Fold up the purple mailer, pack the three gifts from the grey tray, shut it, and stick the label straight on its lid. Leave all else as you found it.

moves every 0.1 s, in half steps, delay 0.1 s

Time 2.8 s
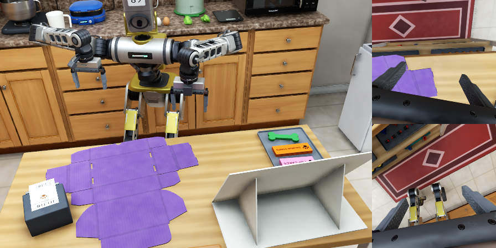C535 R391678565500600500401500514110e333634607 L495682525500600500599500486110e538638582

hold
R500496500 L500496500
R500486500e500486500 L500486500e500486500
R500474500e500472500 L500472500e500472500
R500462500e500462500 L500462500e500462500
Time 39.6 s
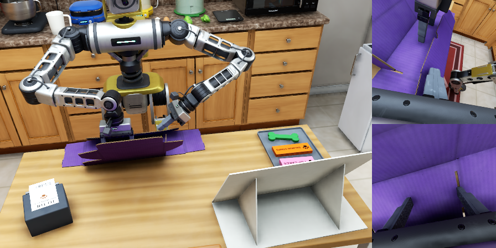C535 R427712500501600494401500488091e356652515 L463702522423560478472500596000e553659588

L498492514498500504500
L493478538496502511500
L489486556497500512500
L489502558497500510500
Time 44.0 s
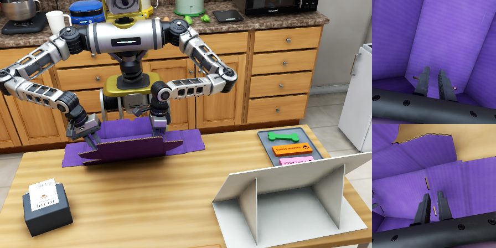C535 R405705496540592501410540485000e322650534 L460706507487599496479501598033e528662548

R429476449516508471500 L507508510508510474527
R443476428517512480500 L505514506505506484500
R464478412520516487500 L502520503501504492500
R494488402517514492500e555500443 L501532502
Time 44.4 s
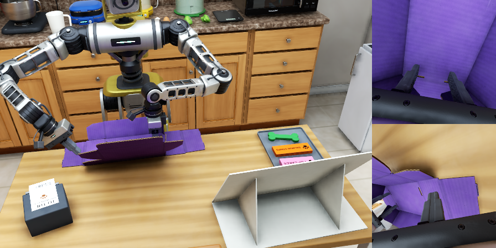C535 R392699481555583508417556499000e321649535 L461709509500600500484500599060e524661544

R516504405511510494500e570506437 L500540500
R528516431507508492500 L500528500
R532524463506506488500
R542538489509506478500
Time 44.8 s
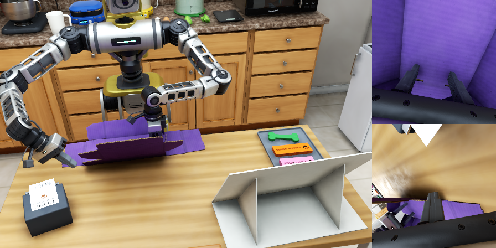C535 R397701466562578510422561508000e333652526 L461712509500600500484500599060e524662545

R547542502510506473500
R531530504506504481500
hold
R502502499
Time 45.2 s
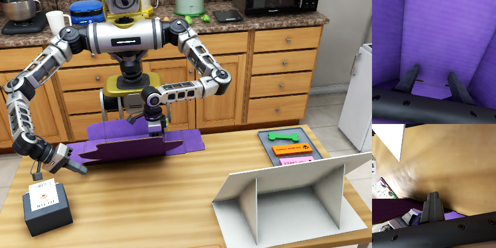C535 R403707467572568512431571513000e336658526 L461712509500600500484500599060e524663544

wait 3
R500502497
hold
R500502497
R500502497
hold
hold
R504506519499500498500
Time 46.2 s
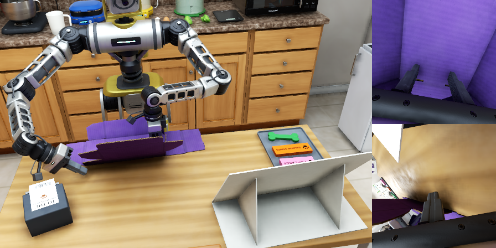C535 R403707467572568512431571513000e336658526 L461712509500600500484500599060e524663544

R507508542494502499500
R499502556488502501500
R494494562482502503500
R499484558475500506500
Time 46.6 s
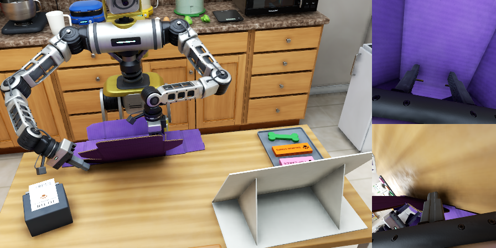C535 R404708476572569506431571509000e325658535 L461712509500600500484500599060e524663544

R511476552470498510500
R533472543470496513500
R547478539472496513500
R562486529474496512500
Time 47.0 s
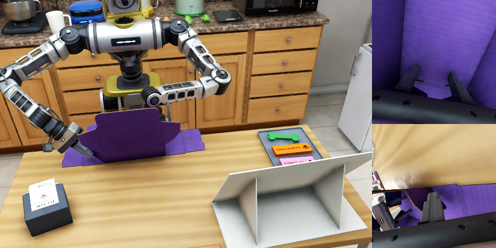C535 R408703487566575491425565493000e319653539 L461712509500600500484500599060e524663544

R568496517476496511500
R568506501478496511500
R565516486480496510500
R550522477485498506500
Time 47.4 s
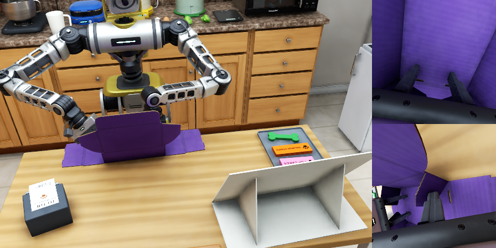C535 R422702490560578479420556480000e326656532 L461712509500600500484500599060e524663544

R532522476490500503500e530512480
R515516484e514502489
R503508500
R487502542508498497500
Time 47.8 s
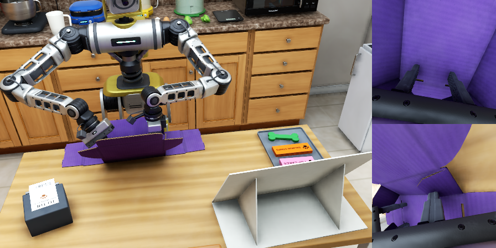C535 R428706486558577474419553476000e330657530 L461712509500600500484500599060e524662545

R475500584515494496500
R470500593519494496500
R465500584520496497500
R445502557522498496500
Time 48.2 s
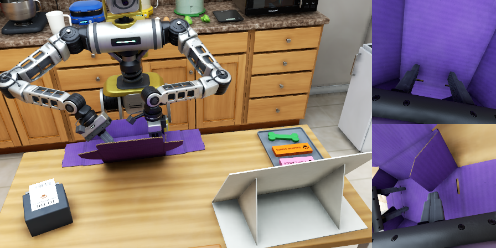C535 R423705503561578484421558479000e321655538 L461712509500600500484500599060e524662545

R424502529524502492500
R406502515528504491500
R397502513530506490500
R397500513530506490500
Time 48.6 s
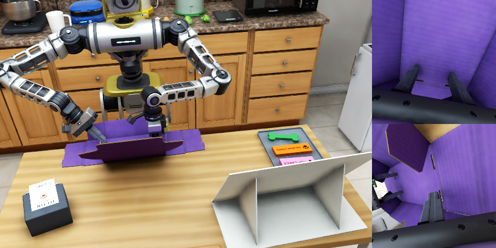C535 R405705510565576497424565492000e309648552 L461712509500600500484500599060e524662545

R405500517527506490500
R431500532522504493500
R459502549515500496500
R486504568508498501500
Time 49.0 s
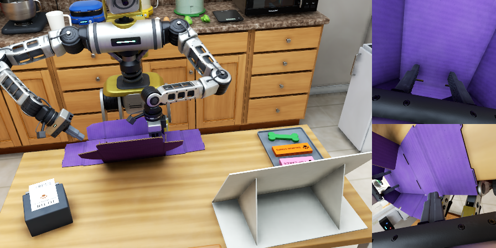C535 R388705516570571507428569507000e303641563 L461712509500600500484500599060e524662545

R505508576506500505500
R531512562502500509500
R552516536497500510500
R551514514495500506500
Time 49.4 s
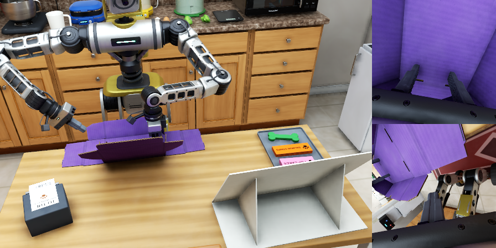C535 R393708531566575509425565508000e303639565 L461712509500600500484500599060e524662544

R535510496495500506500
R515504476495500506500
R501500459494498505500
R503490440492496509500
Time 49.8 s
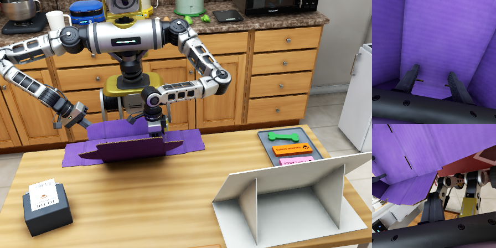C535 R397709528563578506422563506000e305644560 L461712509500600500484500599060e524662544

R513480428488494511500e524512449
R535476433488492514500e533518435
R553476447490490517500
R567480469493486518500
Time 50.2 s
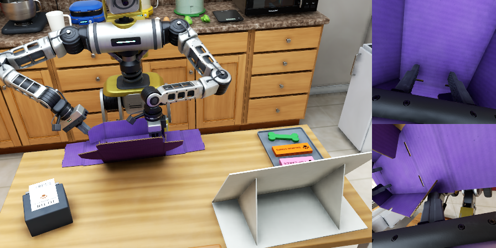C535 R402705515555583503417555497000e312648547 L461712509500600500484500599060e524663544

R574488489496484518500
R572502513499488516500
R564512532500492513500
R546518541
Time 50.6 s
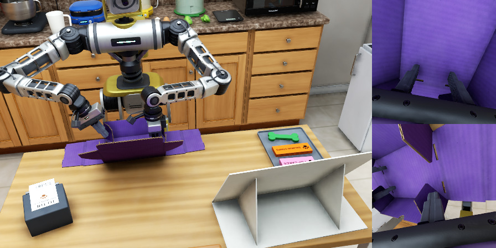C535 R417703515544590506411544487000e326653532 L461712509500600500484500599060e524663544

R528518537
R511512522500498500500
R504504502
R503492470500500503500
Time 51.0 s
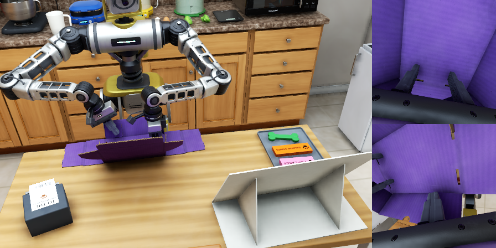C535 R422706521542591506411542485000e329655530 L461712509500600500484500599060e524663544

R505480444500500507500
R503470440
R498460451 L500518500
R489442468500500497500 L500498500
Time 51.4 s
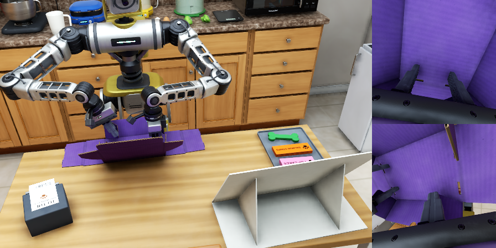C535 R423700511539592506409539485000e332652526 L461712509500600500484500599060e524663544

R478428481501500494500 L500468500
R460442493501500492500 L500428500
R443466501502500489500 L500404500e506446481
R424492502502500489500 L500404500500500500500e509426478
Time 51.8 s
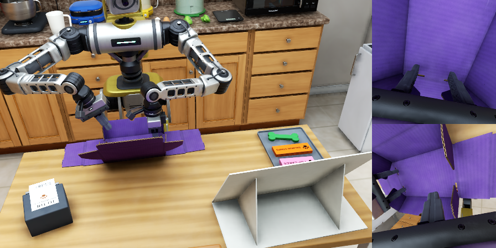C535 R414687507544590507412545485000e324647531 L461699509500600499484501599060e524656542

R410508503503500488500 L503418500500500500516e510424483
R404518505503502488500 L512450503e516452498
R405524504504504489500 L522478506500500500536e520482510
R409536506507508492500 L537496509e527492520
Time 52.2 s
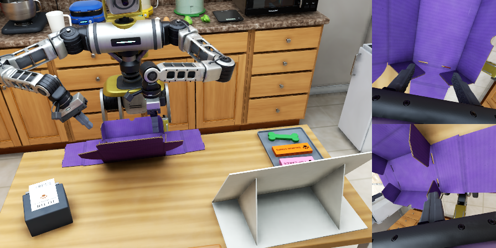C535 R394690508552585508416553488000e310643549 L464687510500600499484501599106e528645541

R415546507509512496500 L546504511e537498529
R419556509510516497500 L533504508
R420562507512518499500
R422564506514518499500
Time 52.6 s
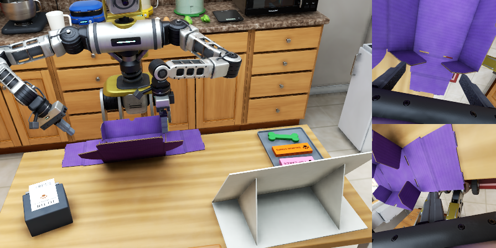C535 R378700510555583509417556499000e304639562 L471687511500600499484501599110e533645545

R428560507513518500500
R455536504507510500500
R486512501
R499502498
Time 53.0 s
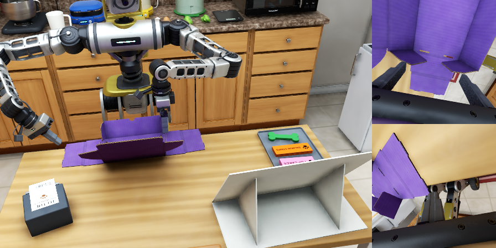C535 R366709511557582509418556511000e303638565 L470687511500600499484501599110e533645545

hold
hold
hold
R503498500
L498500501
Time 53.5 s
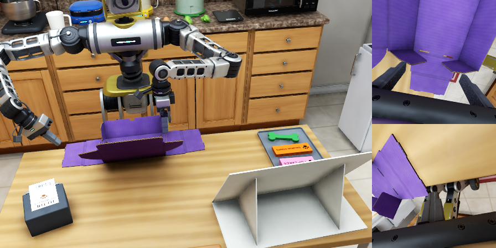C535 R366710511557582509418556511000e303638565 L470687511500600499484501599110e533645545

R501498502
hold
hold
hold
L502520499
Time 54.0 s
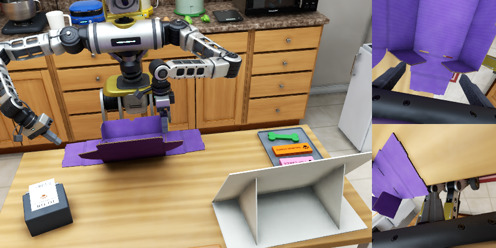C535 R366709511557582509418556511000e303638565 L470687511500600499484501599110e533645545

L502540499500500500494
L502536503
L500524507503500500462
L496528505
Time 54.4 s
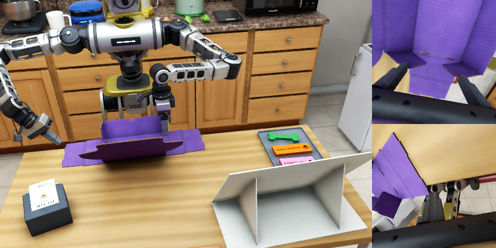C535 R366709511557582509418556511000e303638565 L470692511500600498484502599089e533647546

R502506499 L496526501503500500467
R507528500 L493528500
R513550500 L492524499503500500485
R522550503 L492530499503500500500
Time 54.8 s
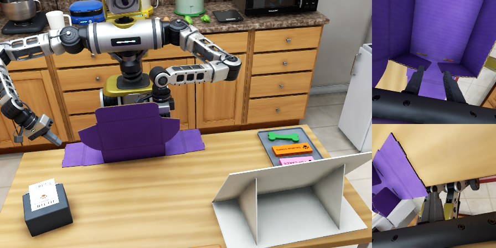C535 R367713511557582509418556511000e303641563 L469695512500600499484501599026e532649546

R526534505 L494526499500500500494
R520516503 L497532500
L500532500503500500500
hold
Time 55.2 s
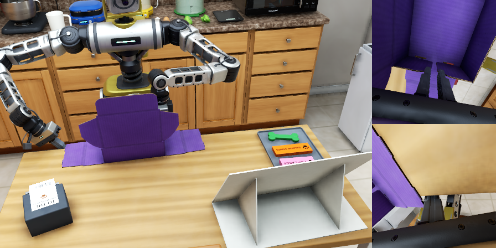C535 R372719512557582509418556511000e304643561 L468697511500600498484502599014e532650545

hold
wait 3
R499500496
hold
hold
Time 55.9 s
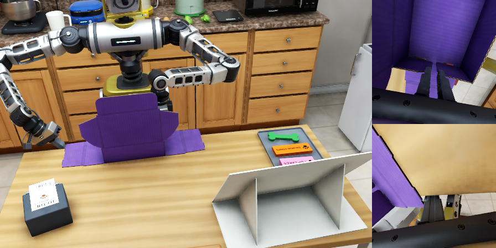C535 R371719512557582509418556511000e304643561 L468697511500600499484501599014e532650545

hold
R513464498
R526426498
R535412493496502501500
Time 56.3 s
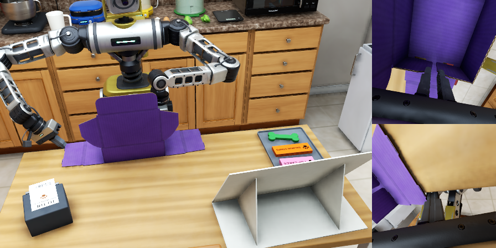C535 R373711512556582509417555511000e304641562 L468697511500600499484501599014e532650545

R550414490493502498500
R559420485490504497500
R563426487488504497520
R569434495483500500500
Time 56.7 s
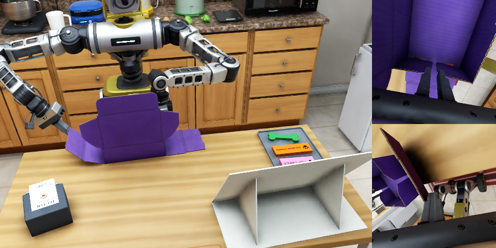C535 R384694510557582501418557509009e304639561 L468697511500600498484501599014e532650545

R571442501479496506532
R565462503478490511500e517508457
R555482503478486517519e525506446
R550494503478484521500e534516439
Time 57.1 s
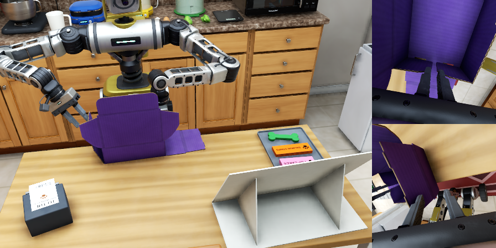C535 R397685511551586491414550494060e308640552 L468697511499600498484501599014e532650545

R547500499478486524517e542518433
R545508493479492526500
R540512487478496527511
R538518477478502527500
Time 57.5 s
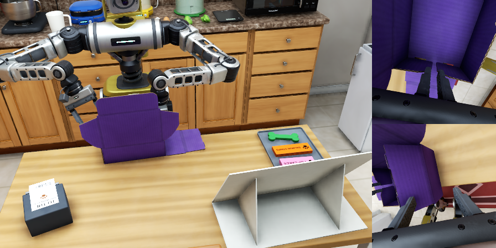C535 R407686510534592479407531481088e318644537 L468697511499600498484501599014e532650545

R533520468476506525505
R525520451474508522500
R517518440470508520504
R513518435469508518500
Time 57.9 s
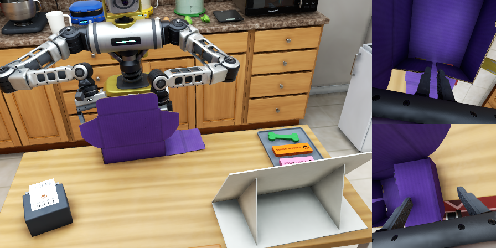C535 R412689501517590460402511481097e331647526 L468697511499600498484501599014e531650545

R514516439472506516500
R510512460483504510500
R502506483494502505500
hold
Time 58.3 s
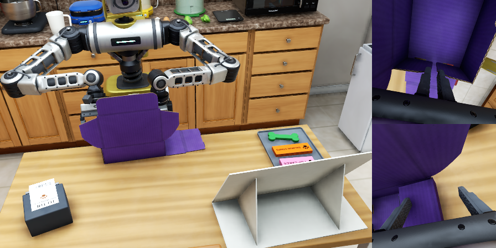C535 R414691493509585448401500483097e337649522 L468697511499600498484501599014e532650545

hold
hold
R504530495500500500496
R507556492500498500473
R507564492
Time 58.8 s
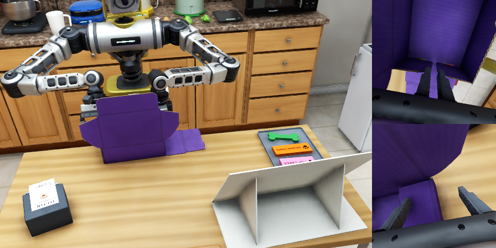C535 R415695493510584447401501483079e337651523 L468697511499600498484502599014e532650545

R500562493502498503476
R499546496
R499528496
R500514497
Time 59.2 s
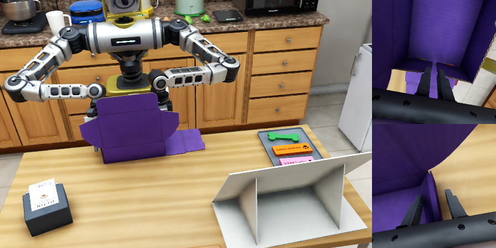C535 R415705492510585448402500481046e338655524 L468697511499600498484501599014e532650545

hold
hold
R500504497500500500472
hold
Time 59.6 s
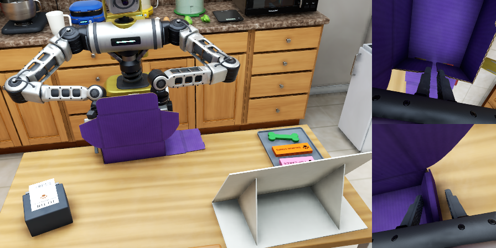C535 R415706492510585448402501481035e338655524 L468697511499600498484501599014e532650545

hold
R494504495500502503500
R496504495500502503490
R496502495500502503490
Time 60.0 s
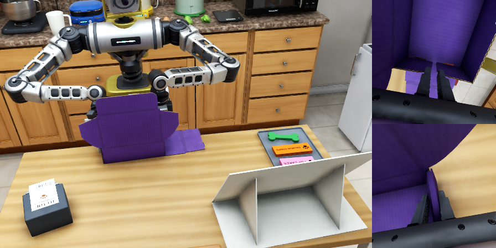C535 R415706492511585448402502482016e337655524 L468697511499600498484502599014e531650545

R499504496500500503492
R500502497498500504493
R504506499
R504514499
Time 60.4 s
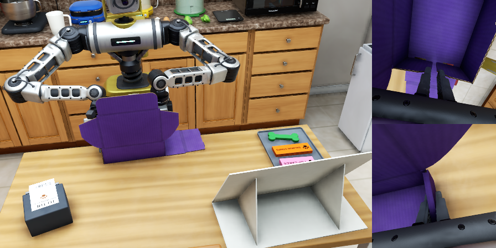C535 R414706492509585448402500482009e338655524 L468697511499600498484501599014e532650545

R504524499
R504534499
R504546499
R504554499
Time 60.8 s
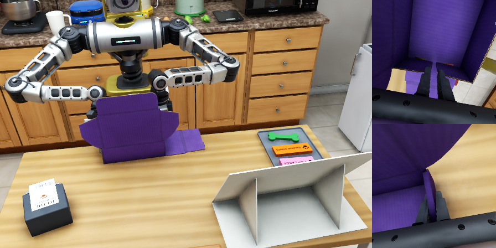C535 R414707492509584446402499482010e338656524 L468697511500600498484502599014e531650545

R504550499504500499500
R503544500
hold
hold
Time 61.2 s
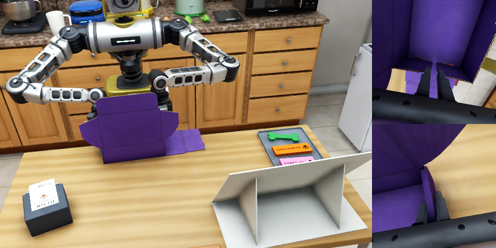C535 R414709492509584447402500482010e338657524 L468697511499600498484502599014e532650545

hold
R504540499
L504528502504500499497
hold
hold
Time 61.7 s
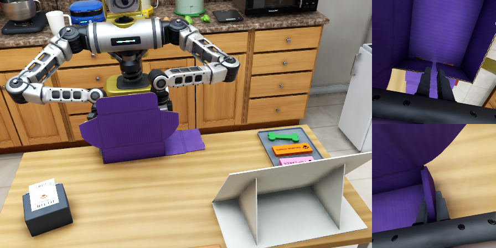C535 R414709492509584447402500482009e338657524 L468697511499600498484502599014e532650545

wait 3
R504540499
hold
hold
R503522498502500499497 L496518501503500498503
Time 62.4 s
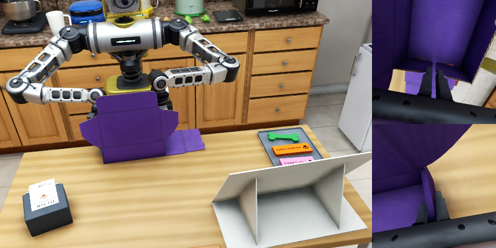C535 R414709492509584447402500482009e338657524 L468698511499600498484502599009e532650545

R502508499 L489506498
R502504499500498500504 L494476499
L507450502501502502500
R502504499500500500500 L519448508496512505500
